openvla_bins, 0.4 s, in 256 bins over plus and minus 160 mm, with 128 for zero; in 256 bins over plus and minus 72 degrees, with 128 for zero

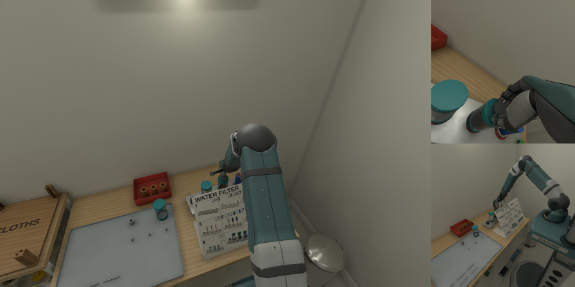R 41 175 1028, 0 78 63, -12 -62 78, 25, tips 15 27 124, 21 67 125, 4 67 125. Base. Camera 940, 0 -78 -62

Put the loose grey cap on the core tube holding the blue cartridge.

174 109 142 128 135 134 26 128 128 128 128 128 128 128 128 128 128 128 128
